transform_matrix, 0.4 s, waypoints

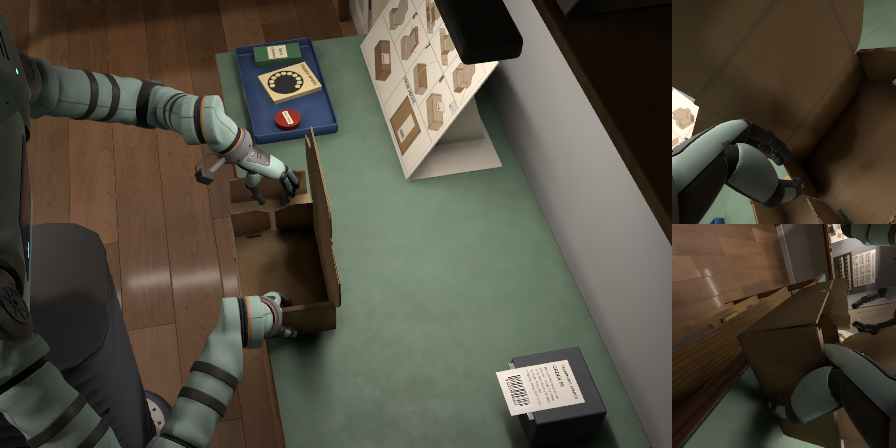R 483 -112 816, 49 -5 -87, 6 100 -2, 5, tips 11 31 103, 17 48 104, 3 49 105. L 484 97 911, 0 0 -100, -99 16 0, 26, tips 13 -24 103, 17 -60 105, 3 -65 105. Base. Camera 399 -1007 2095, 12 65 -75, 98 -19 -1
right matrix: -0.870 0.060 0.489 0.483 0.043 0.998 -0.046 -0.112 -0.491 -0.019 -0.871 0.816; gripper: 0.005; thumb: 0.011 0.031 0.103; index: 0.017 0.048 0.104; middle: 0.003 0.049 0.105
left matrix: -0.160 -0.987 0.002 0.484 -0.987 0.160 -0.003 0.097 0.003 -0.003 -1.000 0.911; gripper: 0.026; thumb: 0.013 -0.024 0.103; index: 0.017 -0.060 0.105; middle: 0.003 -0.065 0.105
base: 0.000 0.000 0.000

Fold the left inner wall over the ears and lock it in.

right matrix: -0.870 0.054 0.490 0.484 0.038 0.998 -0.043 -0.113 -0.491 -0.018 -0.871 0.814; gripper: 0.000; thumb: 0.014 0.043 0.099; index: 0.017 0.044 0.102; middle: 0.004 0.046 0.104
left matrix: -0.215 -0.977 0.000 0.486 -0.977 0.215 -0.004 0.099 0.004 -0.001 -1.000 0.918; gripper: 0.059; thumb: 0.013 -0.003 0.104; index: 0.018 -0.075 0.105; middle: 0.003 -0.076 0.105
